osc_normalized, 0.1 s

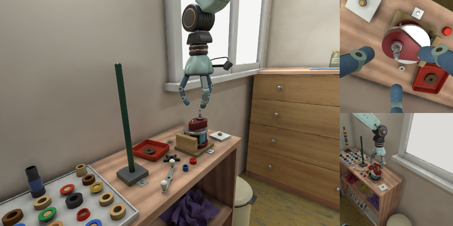R 423 -233 160, 0 -1 -100, 47 88 -1, 62, tips 0 -39 147, 33 19 146, -34 20 147. Base. Camera 302 323 289, 37 -89 -28, -93 -37 -5

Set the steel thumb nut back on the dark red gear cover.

[0.046, 0.006, 0.007, -0.001, -0.001, -0.242, 0.32, 0.000, 0.038, 0.000, -0.031, -0.019, 0.000, 0.031, -0.019, 0.000, 0.000, 0.000, 0.000]
